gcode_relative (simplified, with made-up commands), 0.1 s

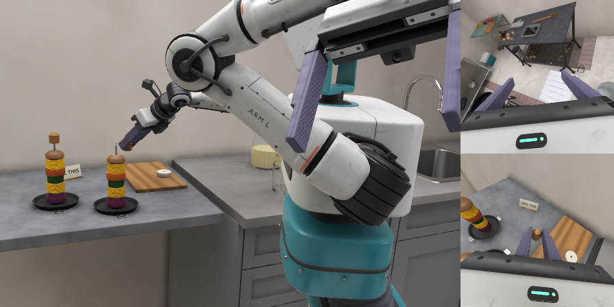R 580 -500 148, 64 -37 -68, -49 -87 0, 26. L 132 486 423, 24 72 -66, 78 -55 -31, 128. Base. Camera 243 891 494, 1 -97 -25, -100 -3 6

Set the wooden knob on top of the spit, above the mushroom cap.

T1 G91 G1 X-0.4 Y21.3 Z10.3 A-0.4 B0.2 C1.2 S16.2
